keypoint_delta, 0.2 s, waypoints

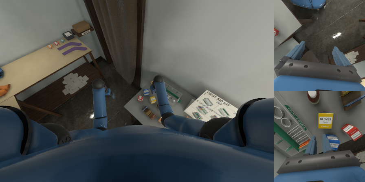R 173 827 420, 1 100 0, -90 1 -44, 22. L -259 742 333, -1 100 4, -100 -1 -3, 94. Base. Camera 938, 0 88 47, 100 0 0

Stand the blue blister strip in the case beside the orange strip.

R481500470489500513507500487 L500500500 B500500500
